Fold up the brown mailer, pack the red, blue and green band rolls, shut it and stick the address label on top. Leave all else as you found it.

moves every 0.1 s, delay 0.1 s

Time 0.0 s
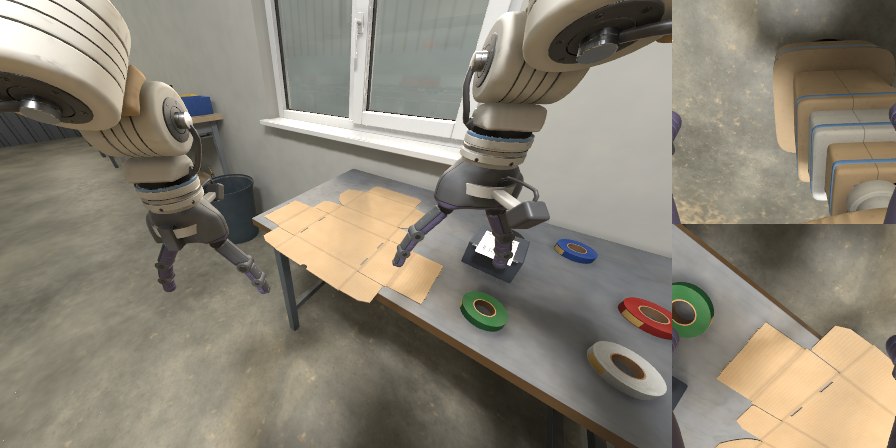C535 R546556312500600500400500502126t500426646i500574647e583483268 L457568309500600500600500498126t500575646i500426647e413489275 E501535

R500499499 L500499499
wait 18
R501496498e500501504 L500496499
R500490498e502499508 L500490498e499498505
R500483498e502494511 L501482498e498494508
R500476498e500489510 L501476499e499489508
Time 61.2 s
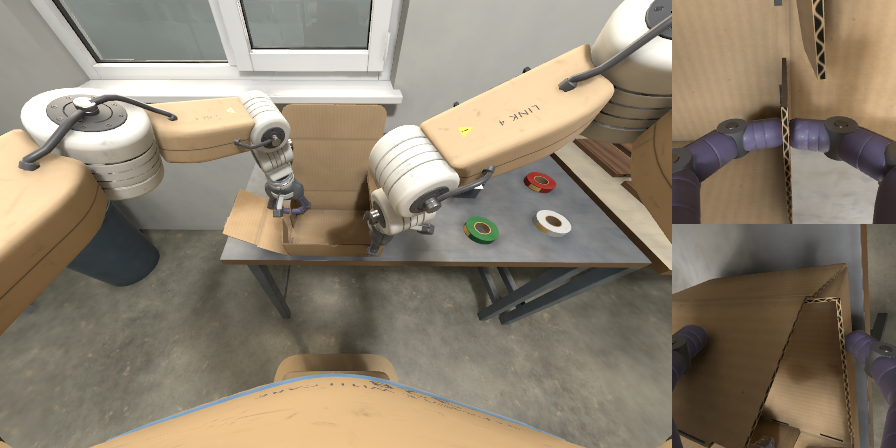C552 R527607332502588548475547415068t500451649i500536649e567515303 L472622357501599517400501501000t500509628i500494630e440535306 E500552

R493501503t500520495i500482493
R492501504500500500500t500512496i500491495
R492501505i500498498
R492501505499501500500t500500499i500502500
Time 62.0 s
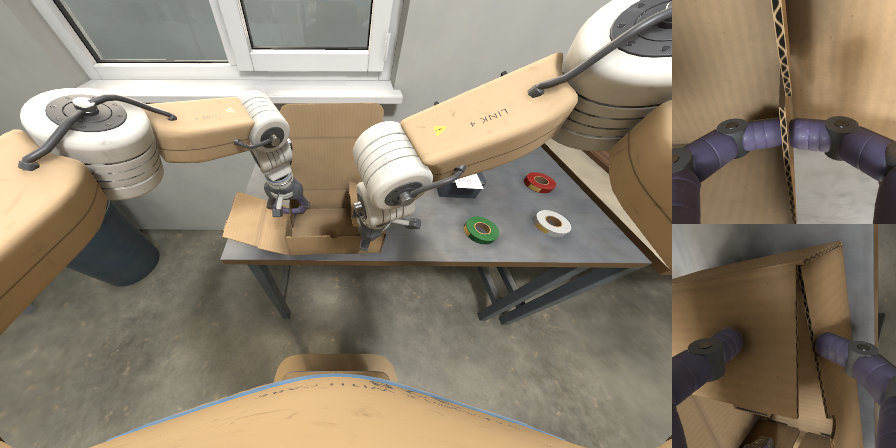C552 R522609335502590543479542412054t500462645i500532645e565517303 L472622357501599517400501500000t500509628i500494631e440535306 E500552

R497509502484488502500t500503499i500498499
R500509502479483503500t500496499i500507499
R504504500480479500500t500495499
R507498498485477495500t500492502i500510502
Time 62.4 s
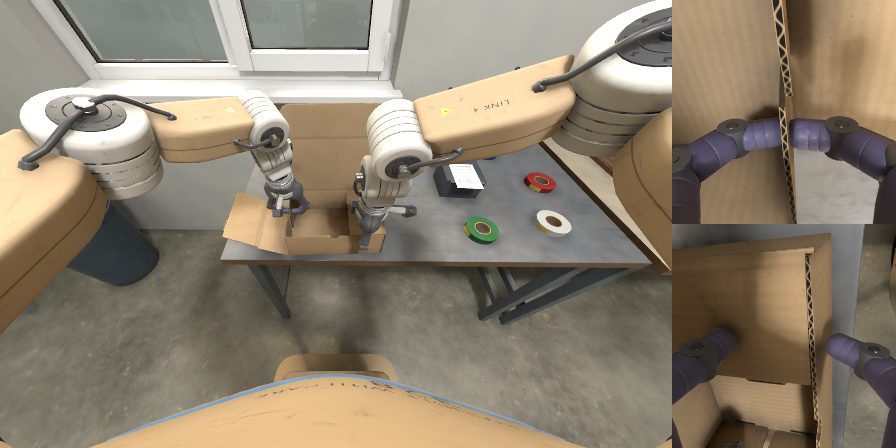C552 R521612335496597525491524403057t500461644i500535644e569519304 L472622357501599517400501500000t500509628i500494631e440535306 E500552

R508494497489477492500t500493503
R509493498489477491500t500494503i500504502
R510493500489476490500
R510494502490475490500t500497500i500501500
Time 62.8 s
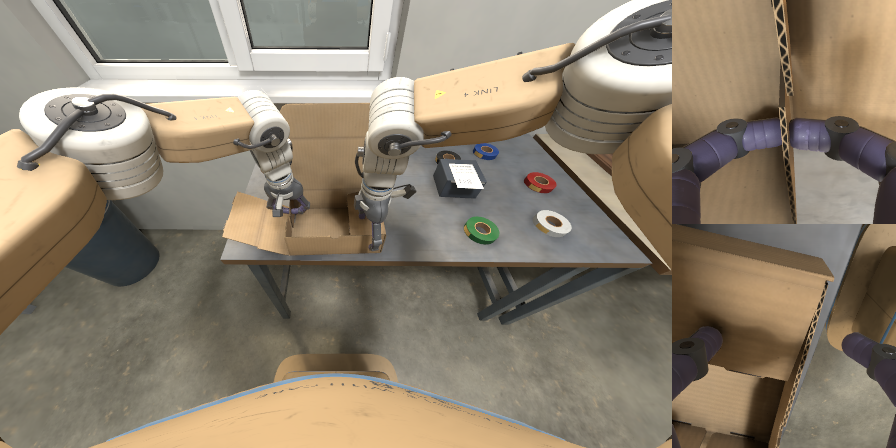C552 R524611334501600506524506403076t500452646i500545646e565518303 L472622357501599517400501500000t500509628i500494631e440535306 E500552

R509495504491475490500i500501500
R509495504491474491500t500499500i500499500
R508497503497475493500t500502500i500501500e481504495
R508499503503475496500t500501500i500499500e500500500
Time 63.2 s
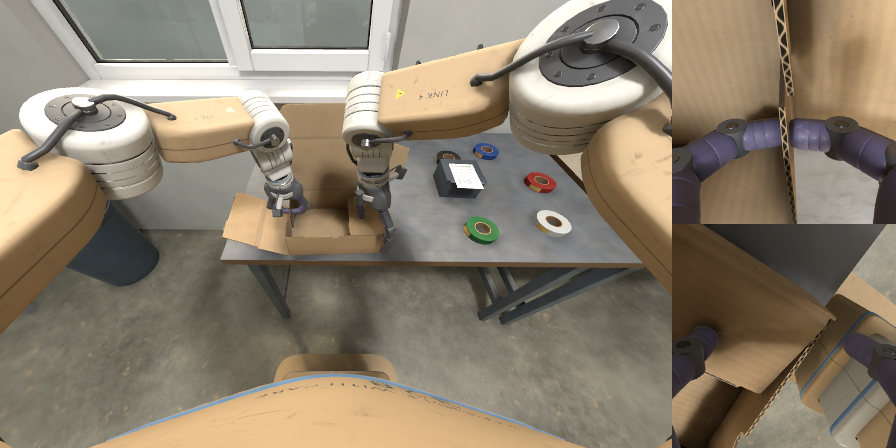C552 R528609336516599496560487421079t500450646i500546646e551517300 L472622357501599517400501500000t500509628i500494631e440535305 E500552

R508501504506475498500t500505500i500494500e511495502
R509502504508475499500t500507500i500491500e517495504
R508504502512481503500t500505500i500495500
R507507500516487508500t500503499i500502499
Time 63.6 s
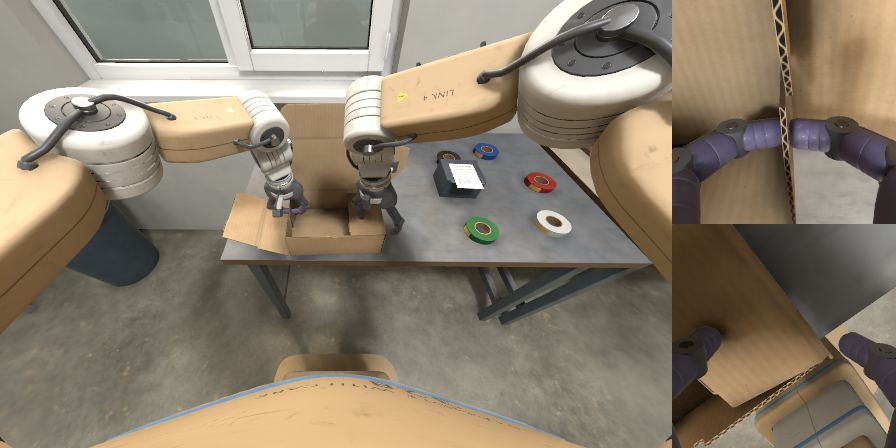C552 R530610339517598512583492445069t500454646i500540646e559514301 L472622357501599517400501501000t500509628i500494631e440535306 E500552

R505506501515489511500t500502500i500499499
R502505503511488509500t500508500i500490497
R500505505510487507500t500515499i500478493
R500507505510486506500t500516498i500479493
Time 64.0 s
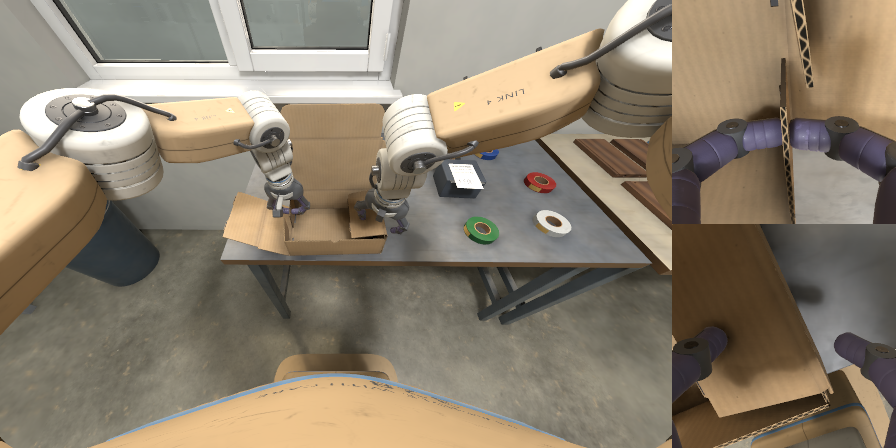C552 R531612340500595532591513461059t500459646i500534644e573514303 L472622357501599517400501501000t500509628i500494631e440535306 E500552

R499508505508486506500t500519496i500478490
R497508506507487505500t500519495i500479490e522515503
R495508508507487505500t500515495i500481490e520518503
R492510508506486503500t500511494i500481488e517521503
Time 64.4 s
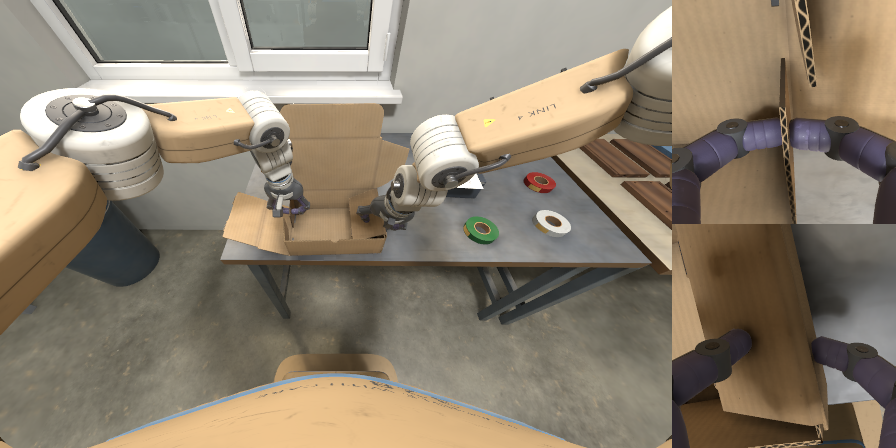C552 R530615343486590542595523481029t500475643i500521637e582518304 L472622357500599517400500500000t500509629i500494631e439535306 E500552

R492515507506487496500t500508491i500483484e500519504
R493519505506490489500t500505492i500490492e483522506
R495521502505494486500t500500501i500498502e472520506
R497521500503498487500t500480507i500497502
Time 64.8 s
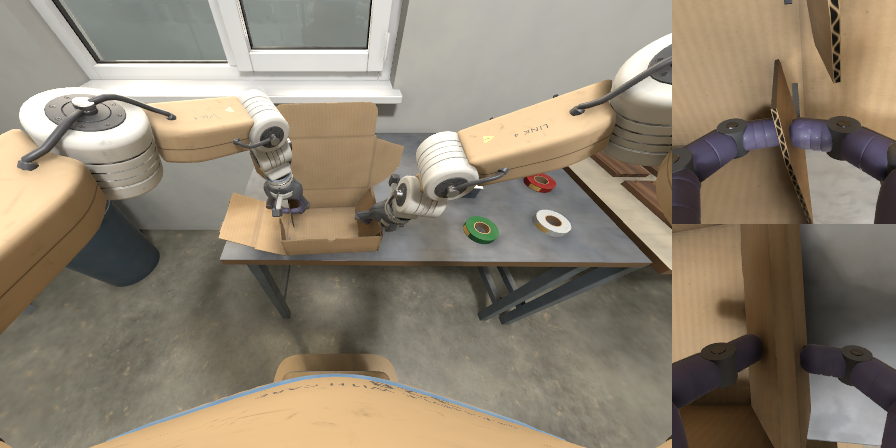C552 R529620346487587547599516499019t500481635i500517628e578525306 L471622357500599517400500500000t500510629i500494631e439535306 E500552

R499516499500500488500t500488505i500488495
R500511499497500490500t500504498i500480488
R500508498497500494500t500520493i500480487
R499509498i500483491
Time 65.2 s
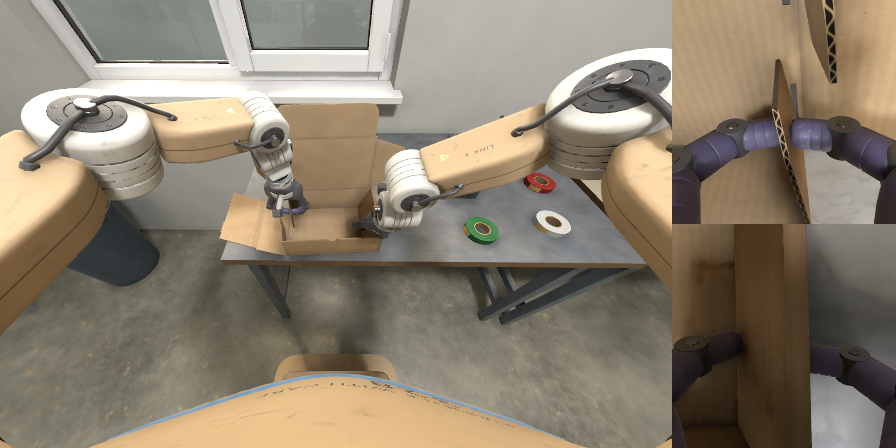C552 R530627346499588547600502500028t500469641i500514628e571528306 L472622357500599517400500500000t500510629i500494631e440535306 E500552

R498508498t500514490i500475492
R499506499t500511484i500477494e501510501
R499506499t500510485i500477493e502511502
Rt500510489i500477490
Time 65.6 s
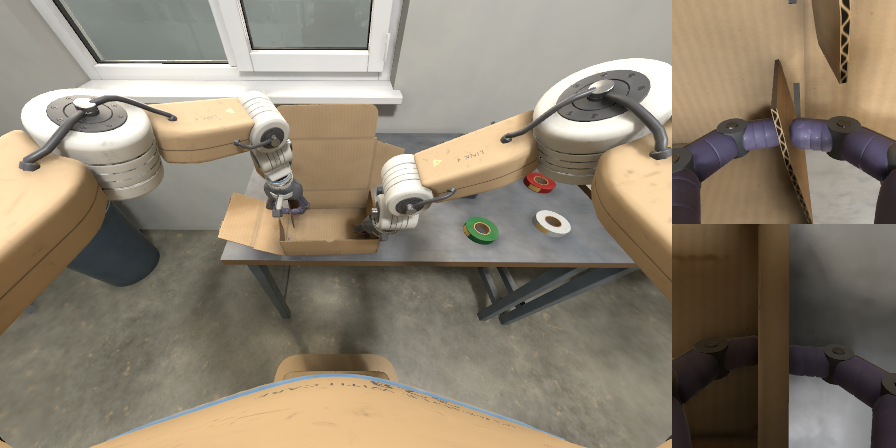C552 R532629346500589546600499500005t500482631i500504628e571531306 L472622357500599517400500500000t500510629i500494631e439535306 E500552

Rt500510493i500478488
hold
Ri500478486
R496501499
R497501499
R498501499t500511494i500478485
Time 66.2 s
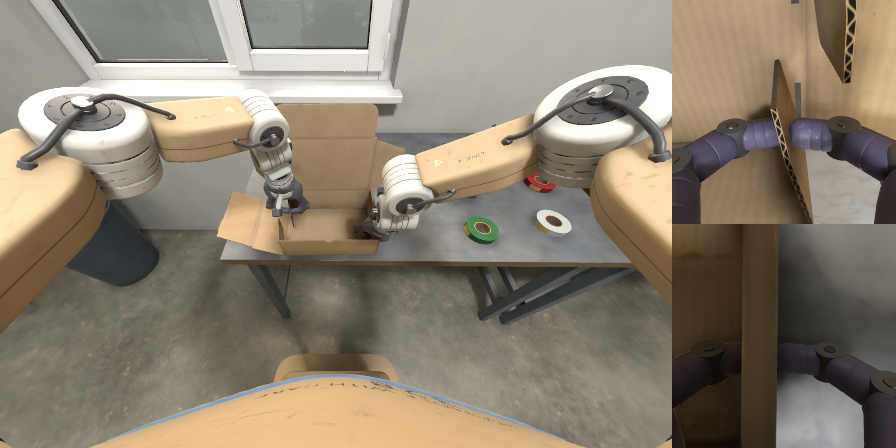C552 R532630346501589546600499500004t500481629i500502629e571531306 L472622357500599517400500500000t500510629i500494631e439535306 E500552

R499501498
R500500498t500511494i500478484
R501500499
R502499499i500478483
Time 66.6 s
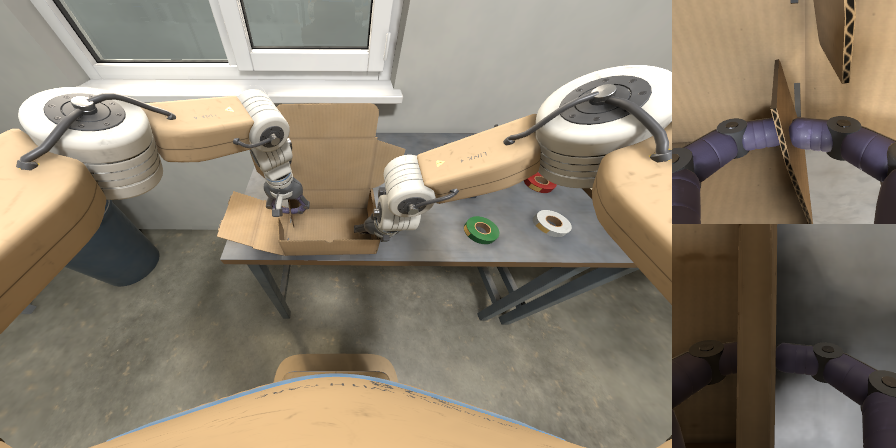C552 R533630346500589546600499500004t500480630i500501629e572531306 L472622357500599517400500500000t500510629i500494631e440535306 E500552

R502498499
Ri500479482
R501497499
Rt500512494i500479480
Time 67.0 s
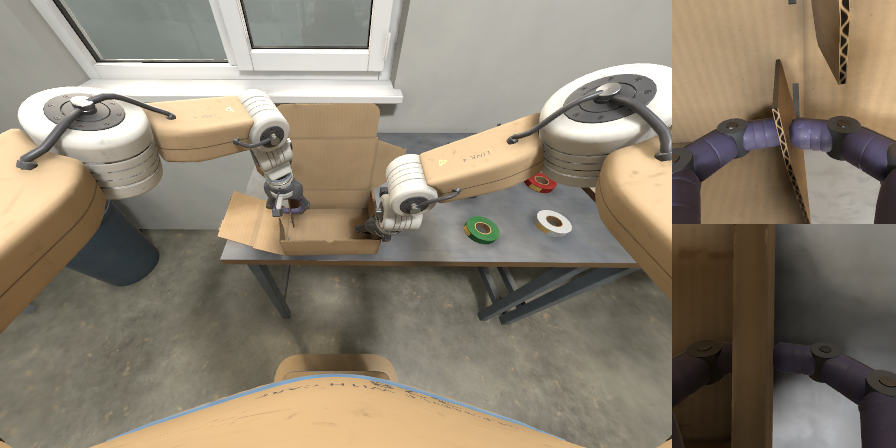C552 R533629346501589545600499500004t500479630i500500629e573530306 L472622357500599517400500500000t500510629i500494631e440535306 E500552

R500498499
R500502499
R500505499i500478479
R500505499
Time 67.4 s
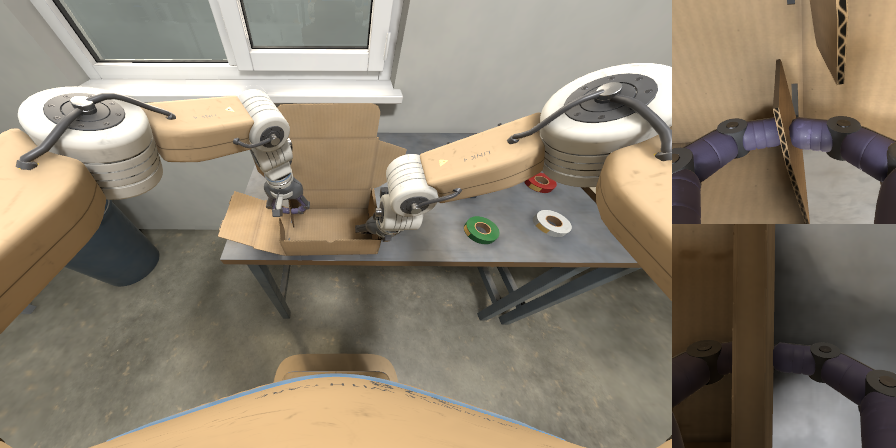C552 R533630346501589546600499500004t500479630i500500629e573531306 L472622357500599517400500500000t500510629i500494631e440535306 E500552

Rt500512496
hold
hold
R499506499499499489500t500508498i500480481
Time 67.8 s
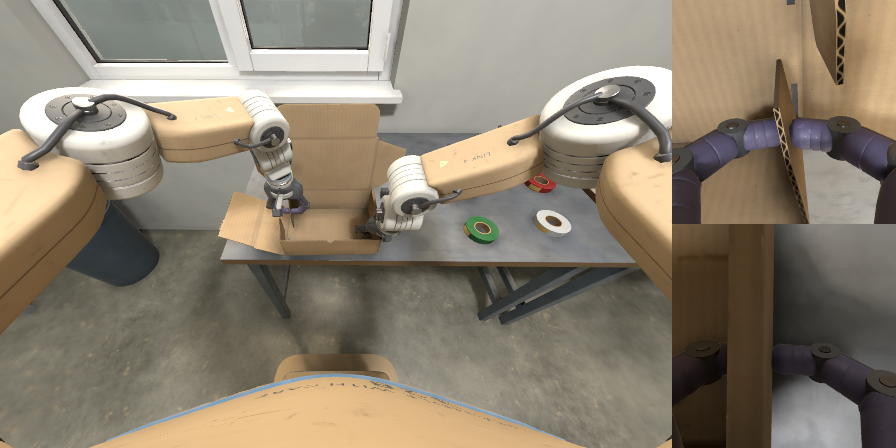C552 R533630346500589546600500500004t500479630i500499628e573531307 L472622357500599517400500500000t500510629i500494631e440535306 E500552

R499508498499498480500t500507499i500481483e457517497
R499510497499498483500t500509495i500485492e466520497
R499512497i500487494e484515498
Rt500510495e489512499
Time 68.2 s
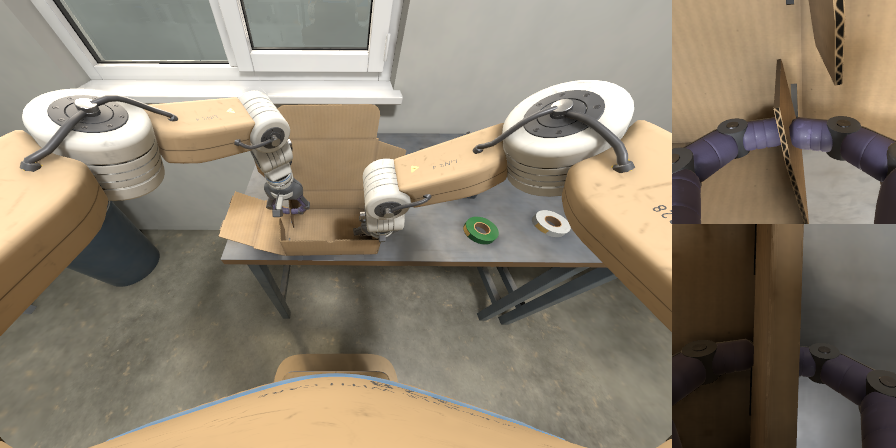C552 R534631347514588546598483503005t500477630i500499627e564534306 L472622357500599517400500500000t500510629i500494631e440535306 E500552

Rt500509496i500487494
Rt500508496i500488494
hold
hold
R500514496502501494500
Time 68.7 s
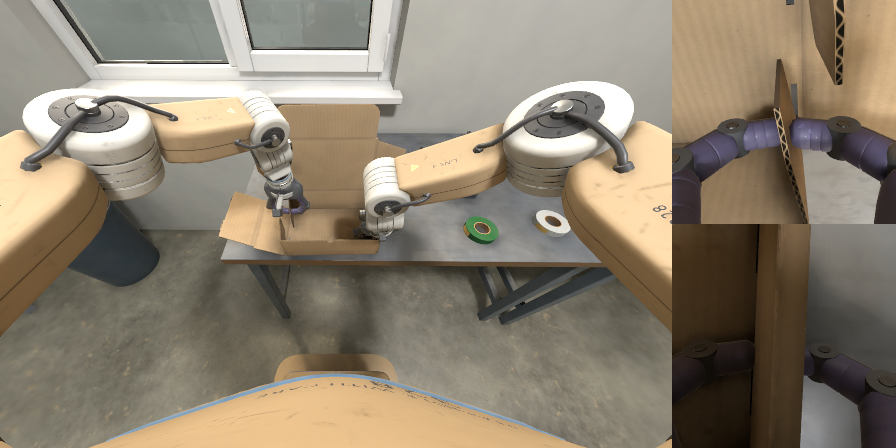C552 R534631347513589545599484503005t500477629i500499628e564534306 L472622357500599517400500500000t500510629i500494631e440535306 E500552

R500516496503501492500e477521496
R500516495502501492500t500508497i500489494e479520496
Re483520497
hold
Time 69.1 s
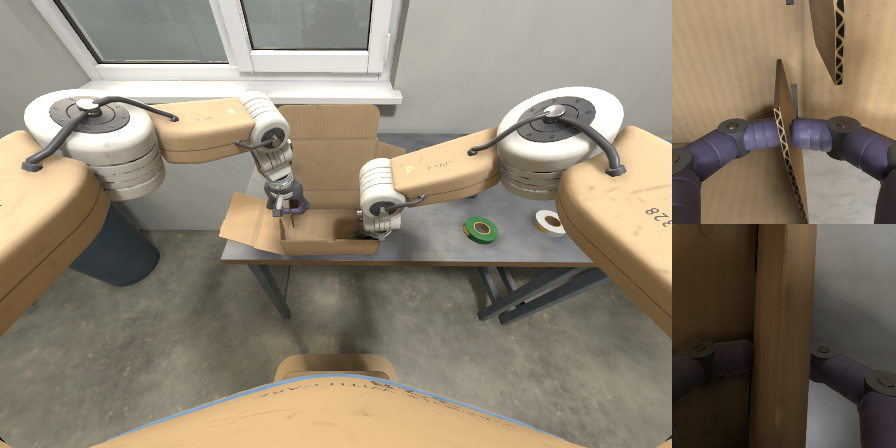C552 R534631347516588545598481504005t500477629i500499628e563535306 L472622357500599517400500500000t500510629i500494631e440535306 E500552

hold
hold
R500510495t500510496i500487492
R500505494t500514493i500481486
R500504494503502497500t500515492i500481485
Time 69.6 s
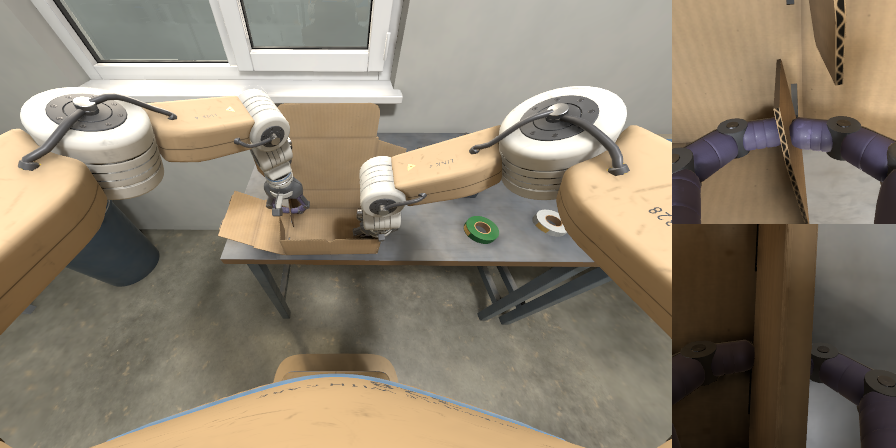C552 R534630346516588544598480504005t500477630i500498629e563535306 L472621357500599517400500500000t500510629i500494631e440535306 E500552

R500503495503501500500t500518491
R500503496503501502500
R500503497503500502500
R501503497502500501500i500480483
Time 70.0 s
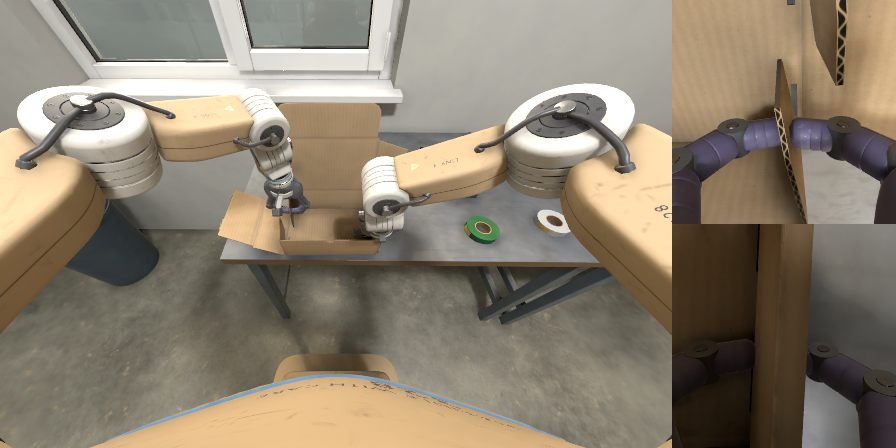C552 R534630345514588545599483502004t500478630i500499629e565534306 L472621357500599517400500500000t500510629i500494631e440535306 E500552

hold
R501506497502500495500
R501509497502499490500
R501510497502499492500
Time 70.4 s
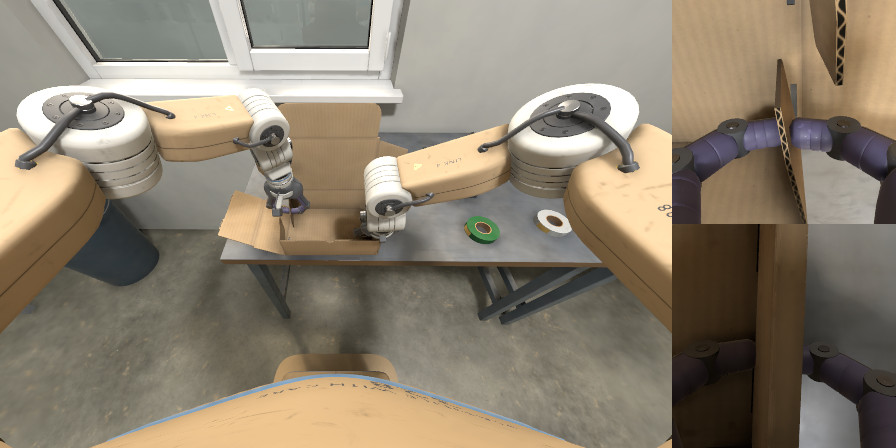C552 R534630345516588545598482502004t500478630i500499630e563535306 L472621357500599517400500500000t500510629i500495631e440535306 E500552

R501510497502500495500
R502510497
hold
Rt500516492i500480485
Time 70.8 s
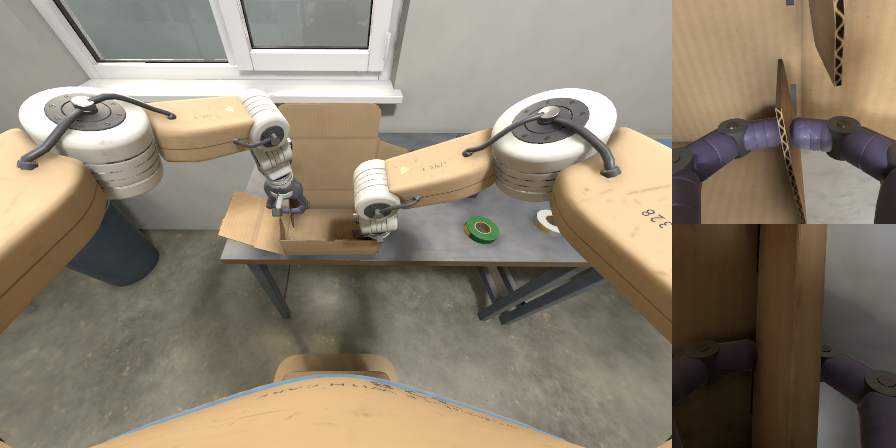C552 R534630346518587545598479502005t500478630i500500630e561535306 L472622357501599517400500500000t500510629i500495631e440535306 E500552

R502509496502499498500t500514493i500482487
R502509496502499499500t500513494i500484488
R502511496t500512494i500485489
R502513496t500511495i500485490
R502513496i500486491
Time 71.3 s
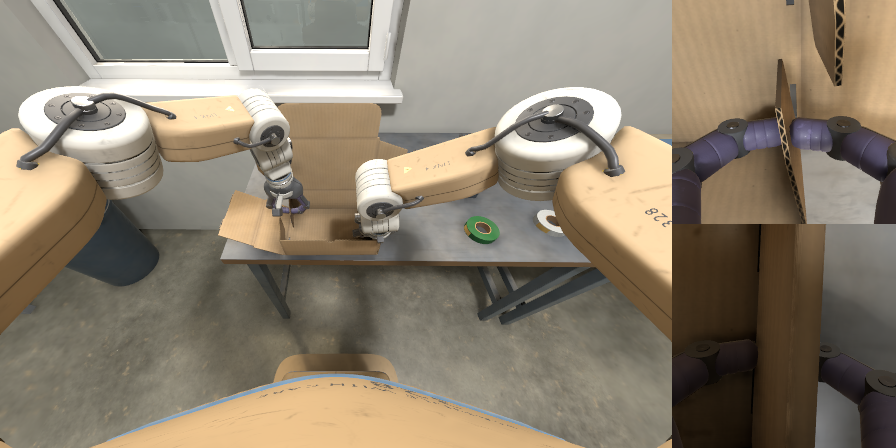C552 R534630345517587545598479502005t500479630i500500629e562535306 L472621357501599517400500500000t500510629i500495631e440535306 E500552

hold
Rt500510496
Ri500486492
Ri500487492
hold
R502514496t500509496
R502515495503499499500
R502517495503499500500
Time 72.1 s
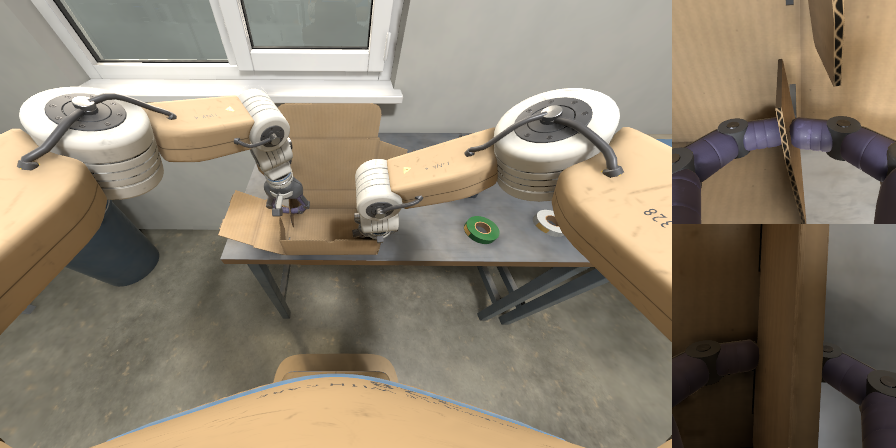C552 R534630346517588545598480502005t500479630i500501629e562535306 L472622357501599517400500501000t500510629i500495631e440535306 E500552

R503517495503499500500
R503517495
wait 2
Rt500507497i500488494
Rt500505498i500490495
Ri500491496
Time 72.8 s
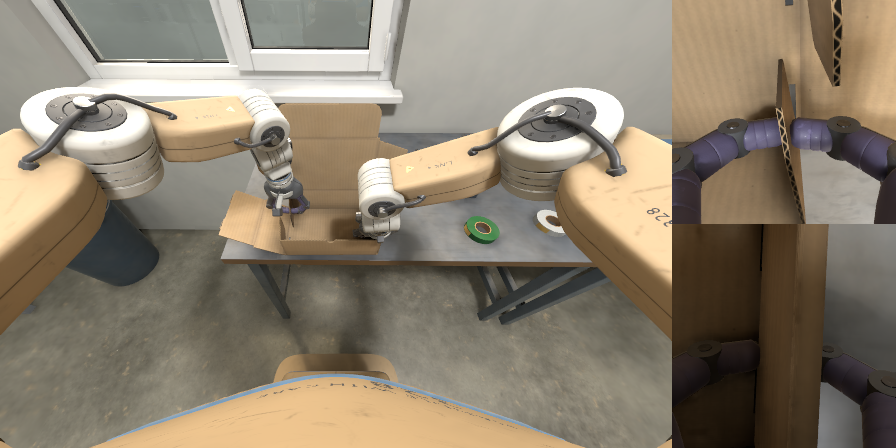C552 R534630345516588544598481502005t500480630i500501630e563535306 L472622357501599517400501501000t500510629i500495631e441535306 E500552

Rt500504498i500492496
Rt500503499i500493497
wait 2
R503514496t500501500i500496499
R503512496t500500499i500499500
R502509496505499500500t500498500i500502500
R501507495504499502500t500496499i500504499
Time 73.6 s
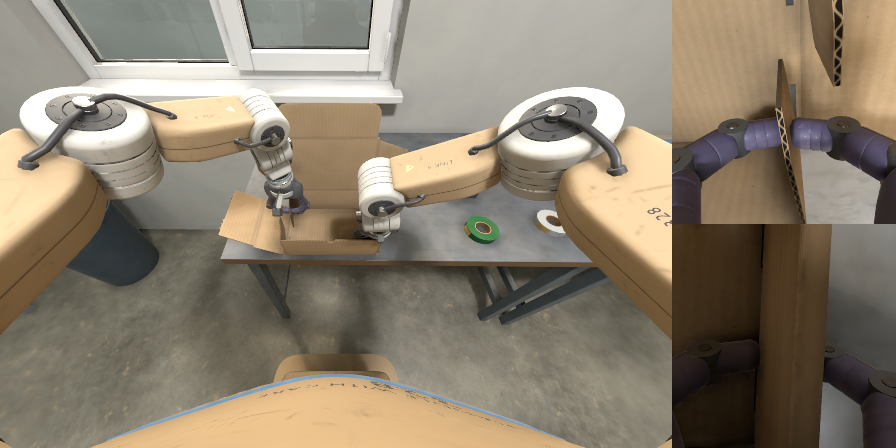C552 R534630345516589543598481503007t500479630i500502631e564535306 L472621357501599517400500501000t500510629i500495631e440535306 E500552

R500504495503499504500t500494501i500512499
R499502496501500506500t500499500i500514499
R499500498500500508500t500505500
R498499498499500509500t500509500i500505500
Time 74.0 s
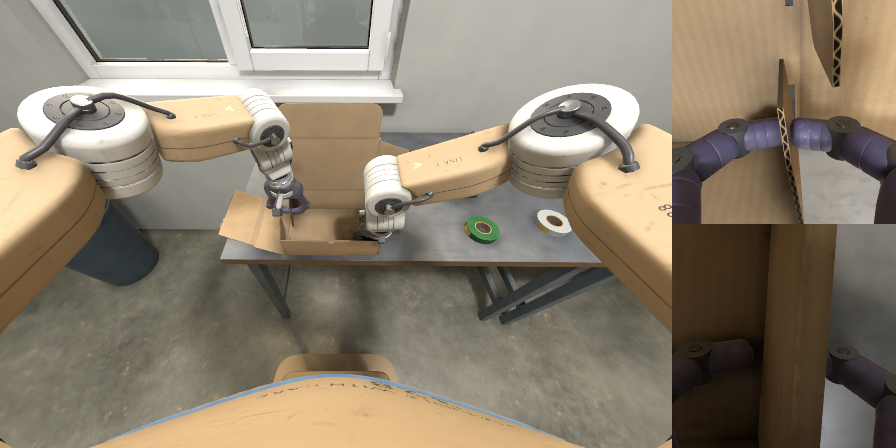C552 R533630344511590541599487503021t500474630i500512630e567534306 L472621357501599517400500501000t500510629i500495631e440535306 E500552

R499500498498500508500i500500501
R499500499498501506500
R499500499499500504500
hold
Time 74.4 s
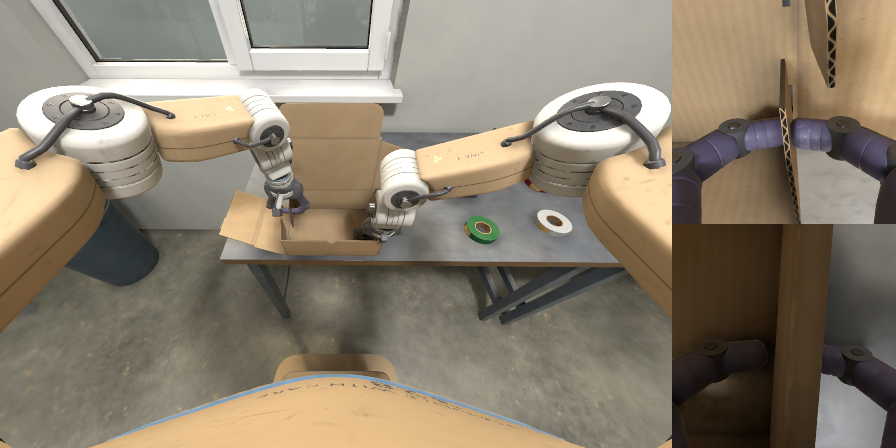C552 R531630343501592538600498502017t500483630i500516631e574534306 L472621357501599516400500501000t500510629i500495631e440535305 E500552

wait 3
R501500499
R502500499
R502500499
hold
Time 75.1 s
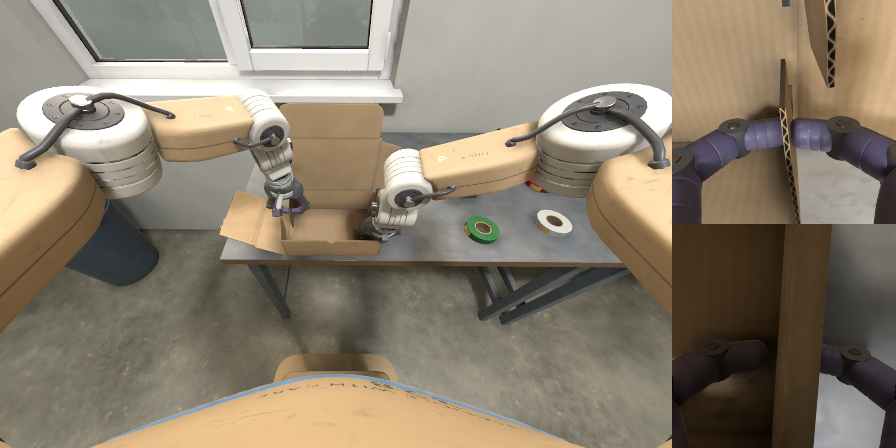C552 R531631343500593538600499503016t500483630i500516631e574534306 L472621357501599516400500501000t500510629i500495631e440535305 E500552

hold
R501503499
R500507499
R500509499
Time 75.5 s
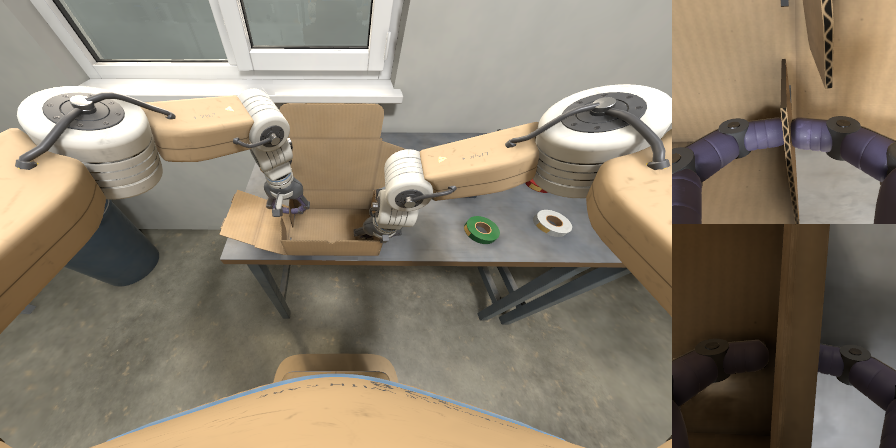C552 R531631343500593538600499503016t500483630i500516631e574535307 L472622357501599517400500501000t500510629i500495631e440535306 E500552

R500511499
hold
hold
hold
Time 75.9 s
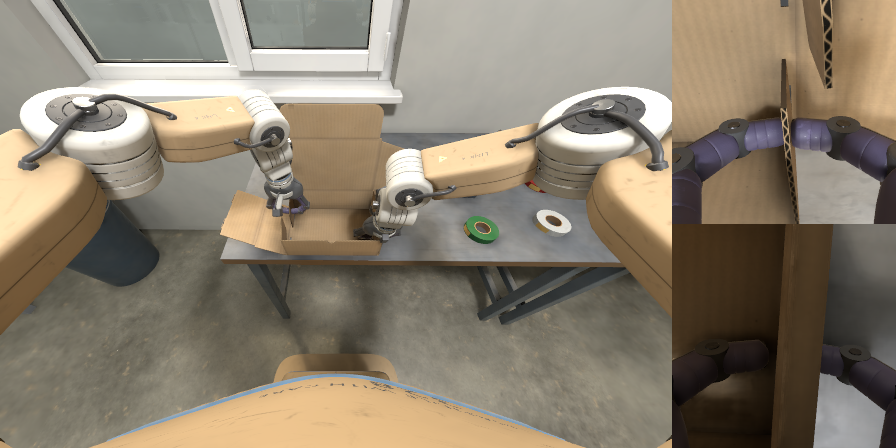C552 R531632344499593536600500503016t500483630i500516631e575535307 L472622357501599517400501501000t500510629i500495631e440535306 E500552

R501512500
R501514500
R501515499
hold
hold
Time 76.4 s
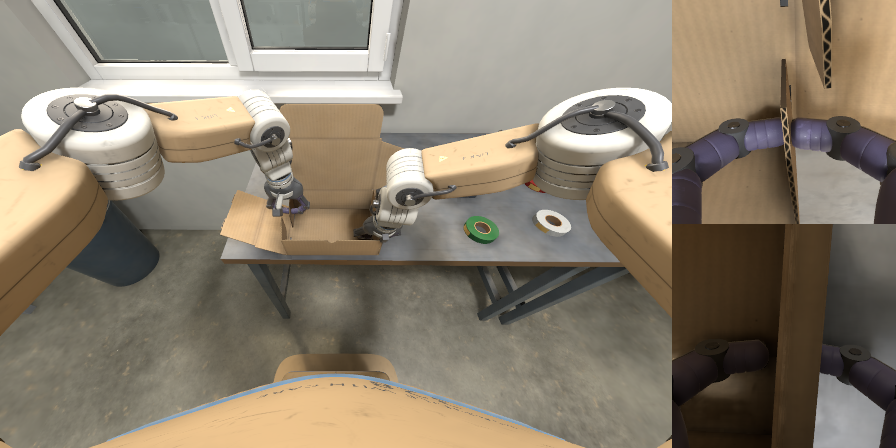C552 R531632344499593536600500503016t500483630i500516631e575536307 L472622357501599517400501501000t500510629i500495631e440535306 E500552

R501515500
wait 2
Rt500503500i500495500
R501514500
Rt500503500i500494500
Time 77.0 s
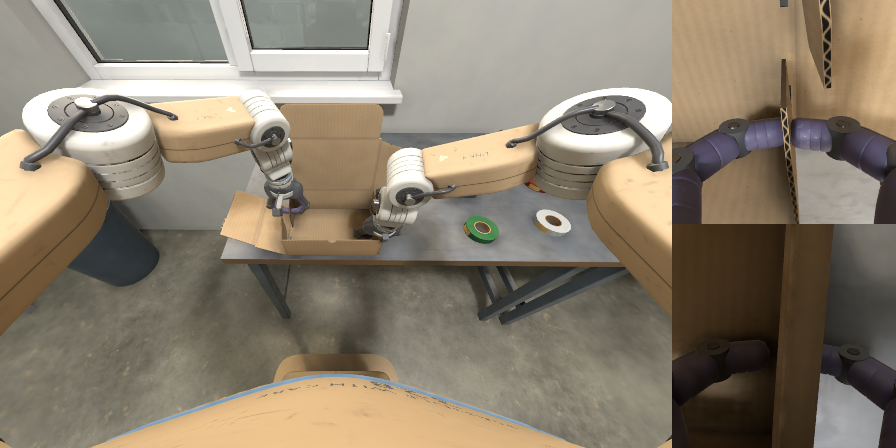C552 R531632344499594535600500503011t500485630i500513631e575536307 L472622357501599517400501501000t500510629i500495631e440535307 E500552

Rt500504500i500500499
Ri500500499
Rt500504500
Rt500501499i500495498
Rt500506495i500486492
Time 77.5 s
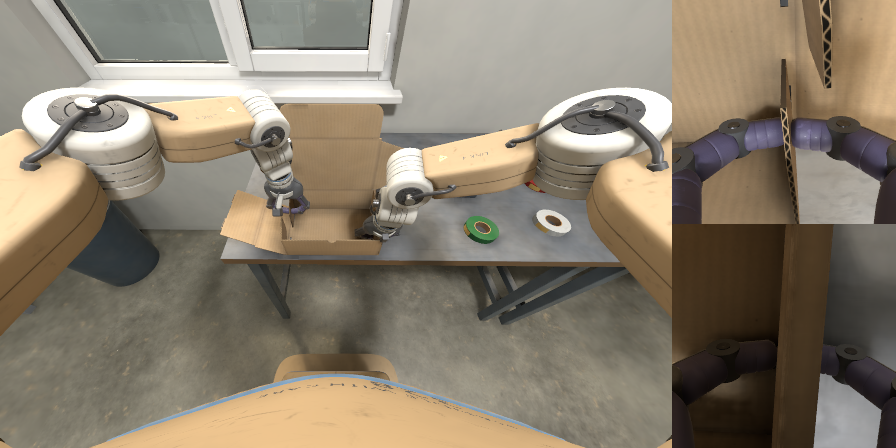C552 R531632344499593536600500503008t500489630i500513631e575536307 L472622357501599517400501501000t500510629i500495631e440535306 E500552

Rt500511491i500479486
Rt500513491i500478484
Rt500513491i500477484
hold
L500499499500500500500
hold
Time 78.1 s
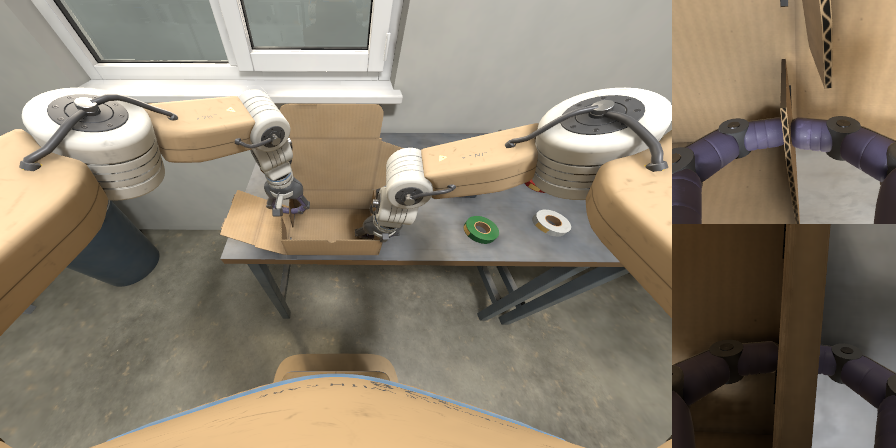C552 R531632344499593535600500503004t500491629i500512631e575536307 L472622357501599517400501501000t500510629i500495631e440535306 E500552

hold
hold
L500499499500500500500
hold
hold
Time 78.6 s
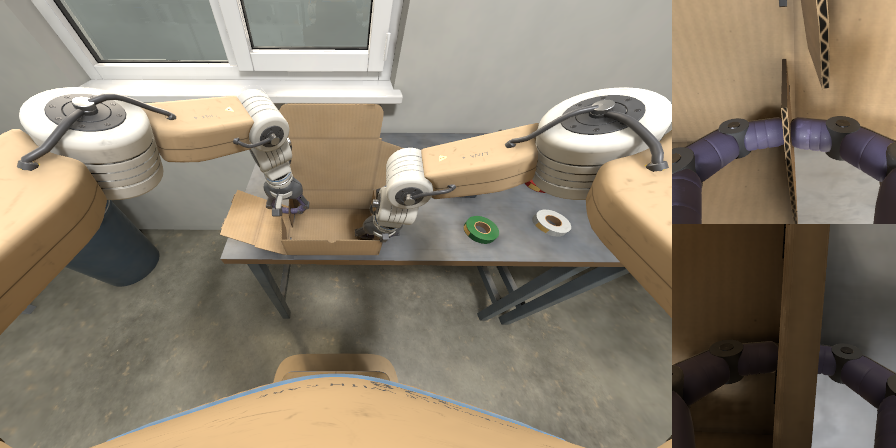C552 R531632344499593535600500503004t500491629i500511631e575535307 L472622357501599517400501500000t500510629i500495631e440535306 E500552

hold
R501513499 Li500520484
R500509499t500510494i500481488 Lt500493496i500511493
R500504499t500507495i500484490 Lt500501500i500501500
R500501499t500506496i500487492 Lt500503500i500498500
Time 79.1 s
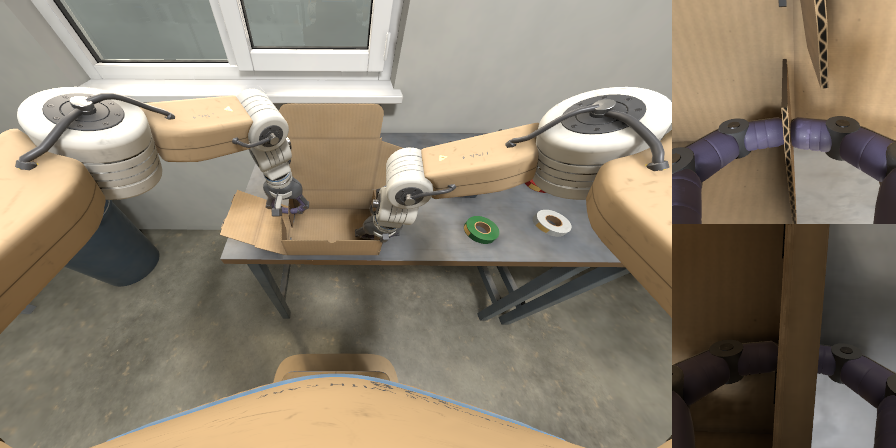C552 R531631343499594535600500503004t500491629i500511631e575535307 L472621357501599516400501500000t500510629i500495631e439535306 E500552

R500499499t500505497i500489494 L501496498500503500500t500501500i500499500
R500499499t500504497i500491494 L504478494502514498500t500502500i500497500
Rt500503497i500492495 L506459490503526496500t500505500i500493500
L499447486504533494500t500518501i500480500
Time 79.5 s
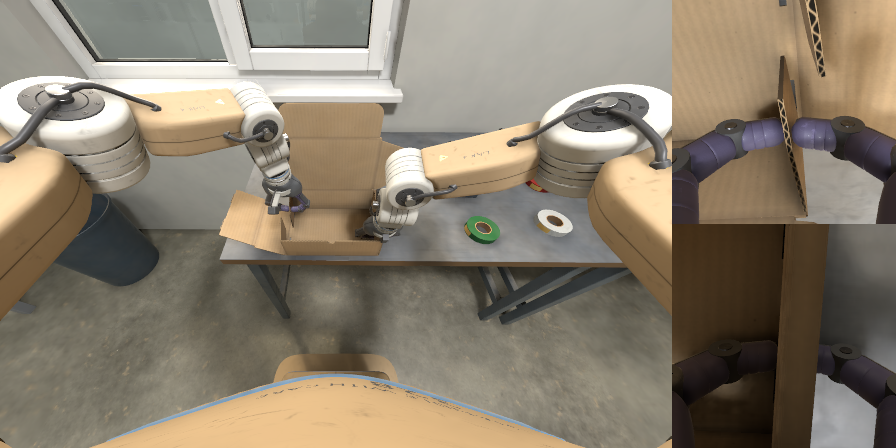C552 R531631343500593537600499503005t500490630i500511631e575535306 L473613355507598518402503519006t500514629i500492631e433529305 E500552

Rt500503498i500493496 L487450484503534494500t500522505i500474502
L466465483503534494500t500516503
Ri500494496 L449482482503534494500
R499505500 L440494481503533493500e436498474
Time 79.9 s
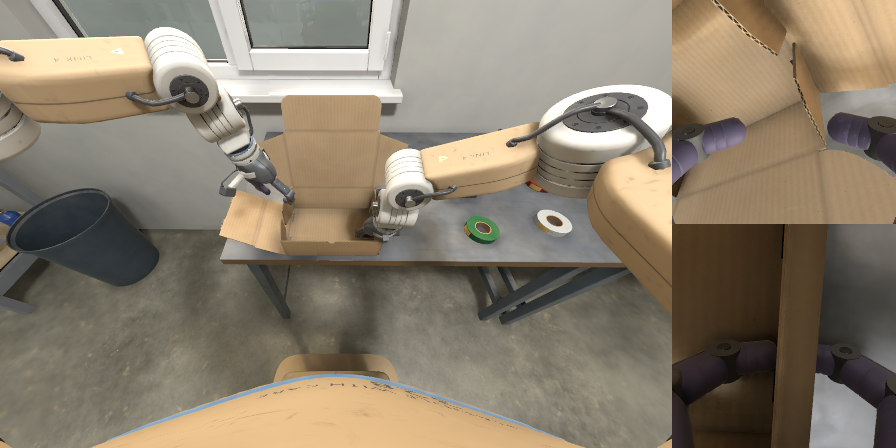C552 R532631343500593537600499503005t500489630i500511631e574535306 L462599349523596516422508562051t500535633i500467633e409520299 E500552

R500510500 L437498482503534493500
R500512499 L437503483503534493500
R501514499 L439509487504534494500
R501514499t500502498 L442519492504534494500
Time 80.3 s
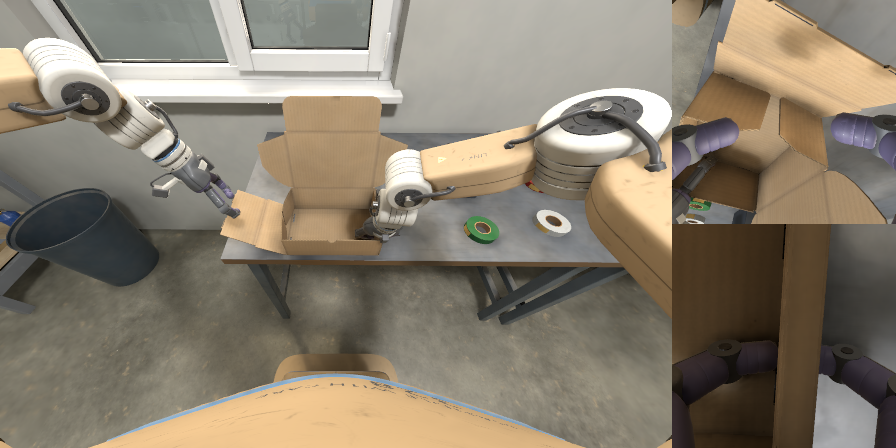C552 R532632344500593536600499503005t500490630i500512631e575536307 L437600342538592506461510591052t500535633i500466633e389522289 E500552

R501514499 L448529496504534494500
L466541499504534495500
L485545500504532495500
R501513499503500500500 L497530500503520497500
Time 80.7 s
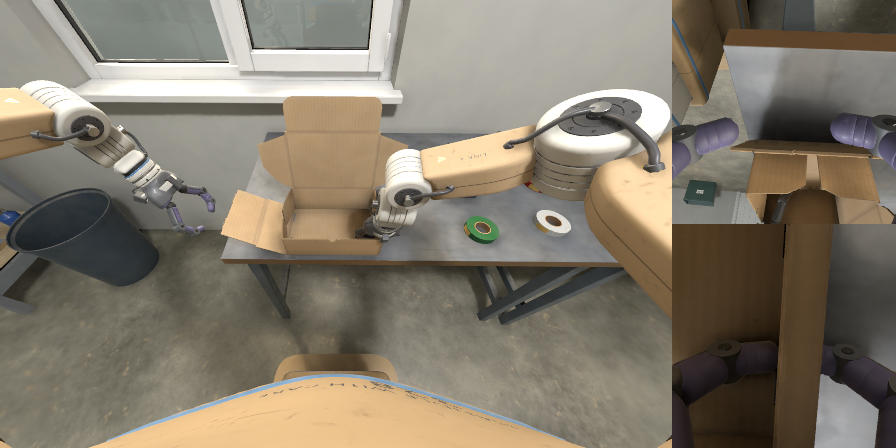C552 R532632344500593536600499503005t500490629i500512630e575536307 L422613341545589493502507600052t500535633i500466633e391527291 E500552

L500511500502508499500
R500513499
hold
hold
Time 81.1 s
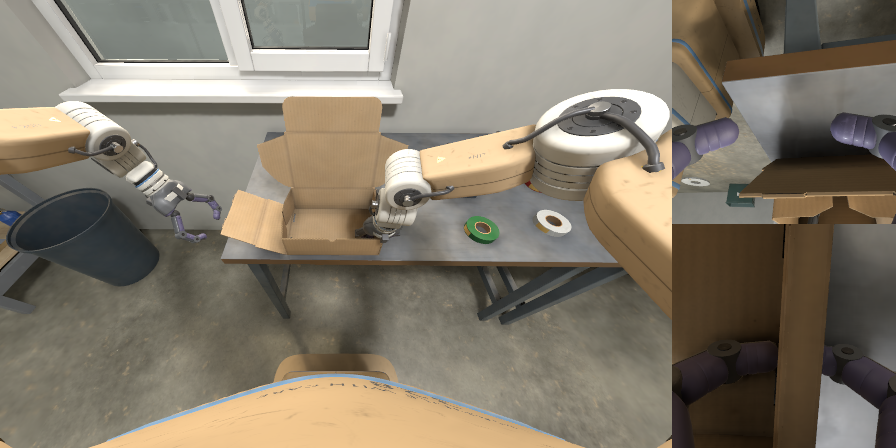C552 R532632344500593536600499502005t500490629i500512630e575536307 L421619341546588489515505599052t500535633i500466633e396531295 E500552

Rt500502499i500494498
hold
L501499500
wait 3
R501512499t500505497i500488495 L522503500502500497500
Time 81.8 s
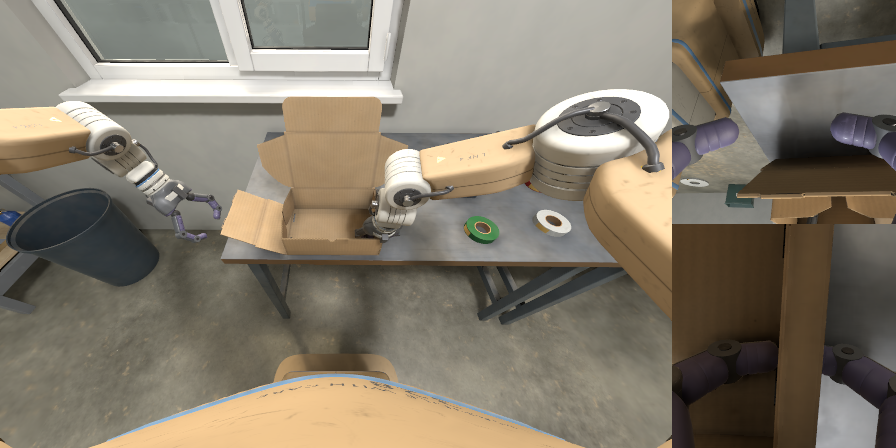C552 R532632344500593536600499502005t500490629i500512630e575536307 L421619341546588489515505599052t500535633i500466633e396532295 E500552

Rt500510494i500481489 L541504501505501494500
R501511499t500513491i500477485 L545487500512500492500
R500511499i500477484 L538467499518500492500
Rt500513491 L536462500525503495500t500499500
